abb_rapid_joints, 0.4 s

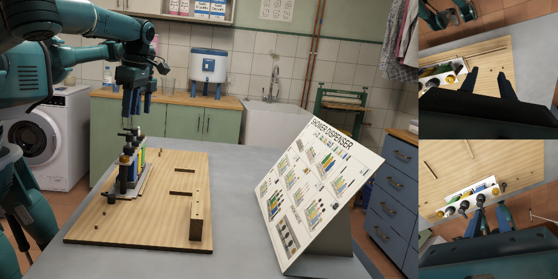R joints 117 31 -103 102 -62 88 77, 411 -99 247, -9 2 -100, -17 -98 -1, 32. L joints 107 60 -99 119 -80 91 -149, 391 244 184, 0 -1 -100, 46 89 0, 44. Torso joints 422. Base. Camera 590 -981 426, 5 96 -26, 99 -2 10
T_ROB_R: MoveAbsJ [117.4,31.3,-103.0,101.6,-61.6,88.1,76.8], vmax, fine, tool0;
T_ROB_R: g_MoveTo 32.1;
T_ROB_L: MoveAbsJ [106.6,60.4,-98.8,118.9,-80.2,90.7,-149.3], vmax, fine, tool0;
T_ROB_L: g_MoveTo 43.9;
Set_torso [422.3];
Set_base [0.0,0.0,0.0];

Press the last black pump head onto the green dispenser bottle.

T_ROB_R: MoveAbsJ [113.4,47.7,-105.8,94.0,-49.4,92.3,86.2], vmax, fine, tool0;
T_ROB_L: MoveAbsJ [106.6,60.5,-98.8,118.9,-80.2,90.7,-149.4], vmax, fine, tool0;
Set_base [0.0,0.1,0.0];
